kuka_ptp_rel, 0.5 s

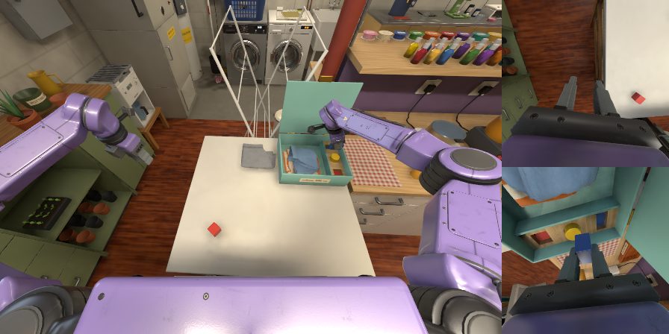R joints 93 42 73 73 37 101 -83, 631 -383 140, 14 -47 -87, 99 -2 17, 25. L joints 87 79 99 110 55 108 -22, 480 373 229, 13 -4 -99, -31 -95 -1, 33. Torso joints 841. Base. Head 0 55. Camera 123 0 687, 57 0 -82, 0 -100 0

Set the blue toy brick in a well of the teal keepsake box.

R: PTP_REL {A1 -4.32, A2 -6.93, A3 1.75, A4 -15.67, A5 3.00, A6 -6.22, A7 -3.26}
R: GRIP(0.0)
L: PTP_REL {A1 0.00, A2 -0.04, A3 -0.01, A4 -0.05, A5 -0.01, A6 0.00, A7 -0.01}
